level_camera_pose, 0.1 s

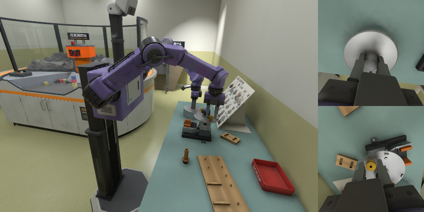R 279 356 712, 0 100 0, -95 0 31, 30. L 257 432 1011, -1 100 0, -25 0 -97, 31. Base. Camera 507, 1 40 92, 100 -2 0
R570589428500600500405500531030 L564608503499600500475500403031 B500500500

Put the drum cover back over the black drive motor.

R570581428 L564600503499600500475499403021
